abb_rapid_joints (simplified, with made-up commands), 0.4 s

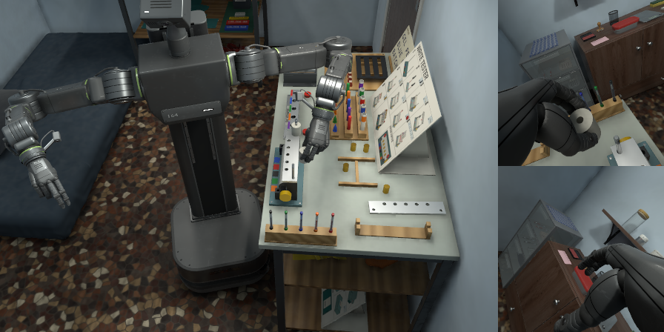R joints 132 103 -112 122 97 -54 -5, 442 -372 292, 31 14 -94, 85 40 34, 71, tips 13 -3 105, 20 81 105, 5 81 106, -8 34 56, -18 33 50. L joints 117 104 -106 131 99 -60 23, 378 313 232, -6 -36 -93, -98 19 -1, 23, tips 13 -22 104, 20 -56 105, 5 -58 105, -8 -36 47, -18 -35 43. Torso joints 699. Base. Camera 1298 59 1190, -69 6 -72, 17 98 -7
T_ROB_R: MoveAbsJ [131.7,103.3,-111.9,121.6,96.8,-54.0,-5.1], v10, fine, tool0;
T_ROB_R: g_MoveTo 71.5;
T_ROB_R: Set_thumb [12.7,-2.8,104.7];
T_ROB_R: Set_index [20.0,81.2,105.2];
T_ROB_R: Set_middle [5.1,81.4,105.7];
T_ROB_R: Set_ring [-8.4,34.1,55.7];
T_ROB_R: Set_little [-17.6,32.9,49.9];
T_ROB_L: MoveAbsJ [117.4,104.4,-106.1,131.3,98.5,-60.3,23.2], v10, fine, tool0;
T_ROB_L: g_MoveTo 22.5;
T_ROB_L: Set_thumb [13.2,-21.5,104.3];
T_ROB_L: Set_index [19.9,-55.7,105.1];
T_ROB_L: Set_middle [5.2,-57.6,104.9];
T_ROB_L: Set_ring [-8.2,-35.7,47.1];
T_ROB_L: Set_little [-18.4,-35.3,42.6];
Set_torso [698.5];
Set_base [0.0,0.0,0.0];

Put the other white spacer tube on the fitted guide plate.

T_ROB_R: g_MoveTo 71.9;
T_ROB_R: Set_thumb [12.6,-2.7,104.7];
T_ROB_R: Set_index [20.3,82.0,105.7];
T_ROB_R: Set_middle [5.2,81.6,105.7];
T_ROB_R: Set_little [-17.4,32.9,50.1];
T_ROB_L: MoveAbsJ [115.0,103.8,-107.9,135.3,99.0,-57.4,21.8], v100, fine, tool0;
T_ROB_L: g_MoveTo 7.5;
T_ROB_L: Set_thumb [13.2,-45.5,95.3];
T_ROB_L: Set_index [18.9,-45.7,102.1];
T_ROB_L: Set_middle [5.2,-45.6,99.9];
T_ROB_L: Set_ring [-8.3,-34.9,47.8];
T_ROB_L: Set_little [-18.2,-35.3,42.5];
Set_base [0.0,0.1,0.0];
